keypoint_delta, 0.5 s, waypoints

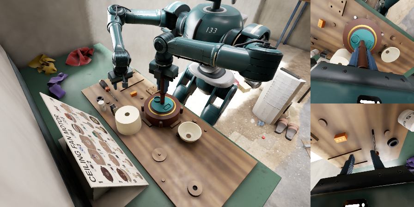R -192 577 714, -20 93 31, -84 0 -55, 48. L 27 483 574, -1 100 1, 82 1 -57, 21. Base. Camera 1485, -1 71 71, 100 1 0

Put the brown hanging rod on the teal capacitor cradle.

R500500500 L501498500492500538502500461 B500500500
